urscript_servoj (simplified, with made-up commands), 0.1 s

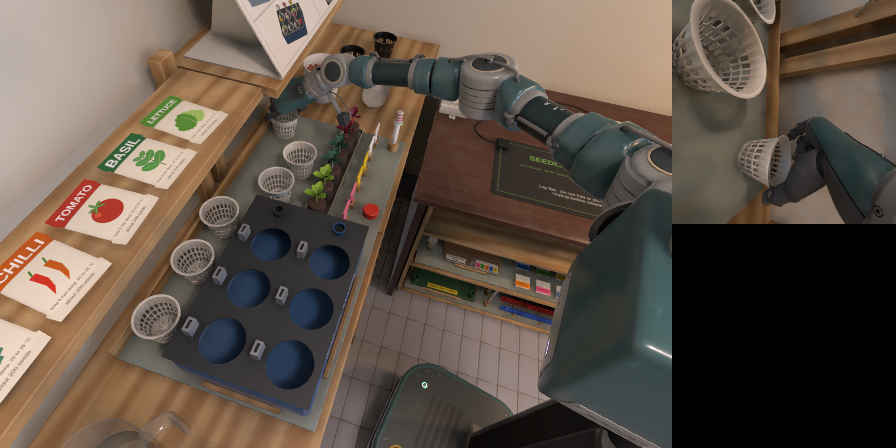R joints 77 40 -92 44 114 -28 -82, 788 -346 78, 51 -34 -79, 55 84 0, 55, tips 16 -2 125, 15 92 126, 6 44 74, -10 40 66, -21 39 60. Torso joints 681. Base. Camera 277 320 731, 26 -53 -81, -87 -50 5
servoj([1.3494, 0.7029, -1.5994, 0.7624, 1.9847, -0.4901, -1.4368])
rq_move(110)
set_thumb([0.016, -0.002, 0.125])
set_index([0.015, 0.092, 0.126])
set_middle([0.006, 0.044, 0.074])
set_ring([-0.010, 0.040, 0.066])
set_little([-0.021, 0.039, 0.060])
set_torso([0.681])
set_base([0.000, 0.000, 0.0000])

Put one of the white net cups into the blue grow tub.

rq_move(117)
set_thumb([0.016, -0.001, 0.125])
set_ring([-0.009, 0.040, 0.066])
set_little([-0.021, 0.039, 0.059])
